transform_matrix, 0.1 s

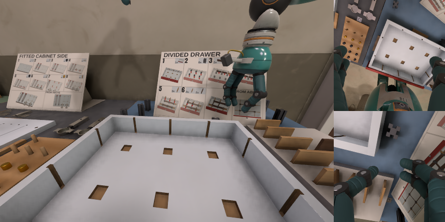R 443 -312 86, 0 4 -100, 100 -7 0, 33, tips 0 -26 146, 12 24 147, -12 24 147. L 504 53 323, 0 0 -100, 0 -100 0, 126, tips 0 75 145, 12 -74 147, -12 -74 147. Base. Head -15 23. Camera 197 -24 199, 89 -24 -40, -26 -96 0
right matrix: 0.068 0.998 0.001 0.443 0.997 -0.068 0.040 -0.312 0.040 -0.001 -0.999 0.086; gripper: 0.033; thumb: 0.000 -0.026 0.146; index: 0.012 0.024 0.147; middle: -0.012 0.024 0.147
left matrix: 1.000 0.002 0.002 0.504 0.002 -1.000 -0.001 0.053 0.002 0.001 -1.000 0.323; gripper: 0.126; thumb: 0.000 0.075 0.145; index: 0.012 -0.074 0.147; middle: -0.012 -0.074 0.147
base: 0.000 0.000 0.000
head: -0.266 0.409

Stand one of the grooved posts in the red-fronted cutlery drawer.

right matrix: -0.080 0.997 -0.008 0.445 0.995 0.080 0.067 -0.302 0.067 -0.003 -0.998 0.098; gripper: 0.034; thumb: 0.000 -0.027 0.146; index: 0.012 0.025 0.147; middle: -0.012 0.025 0.147
